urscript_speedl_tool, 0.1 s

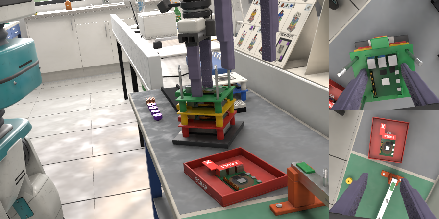R 118 130 631, 0 100 0, 92 0 38, 64. L 64 255 942, 0 100 0, 41 0 91, 66. Base. Camera 379, -3 30 95, 99 11 0

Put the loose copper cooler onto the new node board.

speedl(in_tool([0.000, 0.000, 0.000, 0.00, 0.00, 0.00]), a=5) # right
rq_move(128) # right
speedl(in_tool([0.001, 0.000, -0.027, 0.00, 0.00, 0.00]), a=5) # left
rq_move(124) # left
set_base([0.000, 0.000, 0.00])
